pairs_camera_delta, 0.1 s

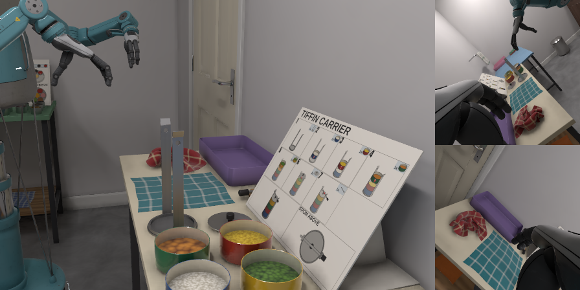R -376 -169 1126, -2 96 27, 95 -6 30, 96, tips 16 -24 116, 21 118 117, 4 119 118. L -340 -329 1627, 8 100 3, -37 0 93, 60, tips 15 -9 125, 21 -84 125, 4 -84 125. Base. Camera 1232, 2 -96 -27

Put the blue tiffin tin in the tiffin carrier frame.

R: position x=+1 y=+1 z=-1 rotation rx=+0.1 ry=+0.0 rz=+0.0 thumb thumb_x=+0 thumb_y=+0 thumb_z=+0 index index_x=+0 index_y=+1 index_z=+0 middle middle_x=+0 middle_y=+0 middle_z=+0 | L: position x=+1 y=+0 z=-1 rotation rx=+0.1 ry=+0.0 rz=+0.1 grip=+1 thumb thumb_x=+0 thumb_y=+0 thumb_z=+0 index index_x=+0 index_y=+0 index_z=+0 middle middle_x=+0 middle_y=+0 middle_z=+0 | base forward=+7 left=-14 turn_left=+0.4
